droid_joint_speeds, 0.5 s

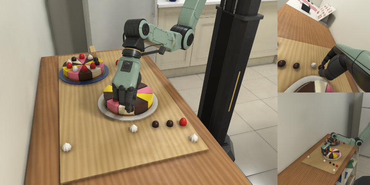R joints -35 28 88 13 -81 -19, 588 428 96, 1 1 -100, 56 83 1, 8, tips 19 36 149, 21 75 150, 8 53 83, -14 50 73. Torso joints 692. Base. Camera 753 1066 579, -25 -80 -55, -96 29 1

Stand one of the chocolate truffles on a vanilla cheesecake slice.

[0.20, -0.19, 0.22, 0.11, -0.08, -0.17, 1.00, 0.000, 0.000, 0.000, 0.000, 0.000, 0.000, 0.000, 0.000, 0.000, 0.000, 0.000, 0.000, 0.000, 0.000, 0.000, 0.000]
